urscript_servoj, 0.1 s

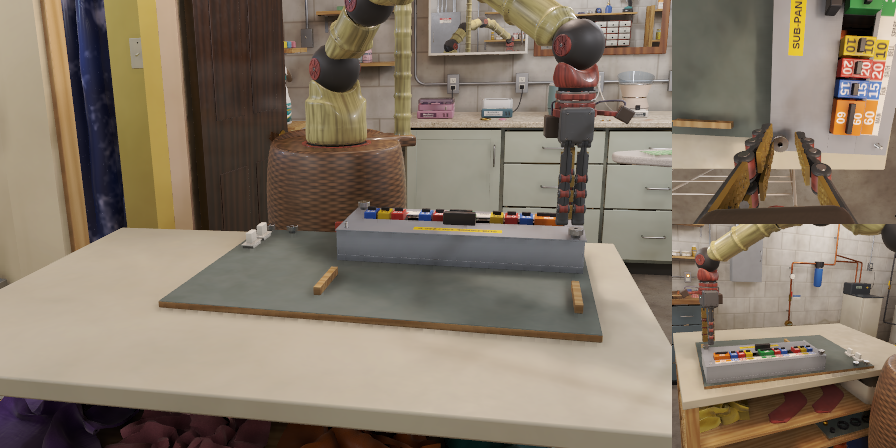R joints -24 46 18 55 0 61 132, 737 313 119, 0 0 -100, -95 30 -1, 29. Torso joints 277. Camera 1853 -234 410, -96 12 -25, 13 99 -3
servoj([-0.4174, 0.8032, 0.3087, 0.9596, -0.0049, 1.0597, 2.2956])
rq_move(200)
set_torso([0.277])

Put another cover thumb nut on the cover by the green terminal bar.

servoj([-0.3800, 0.6407, 0.3874, 1.1314, -0.0052, 0.9729, 2.1454])
rq_move(182)
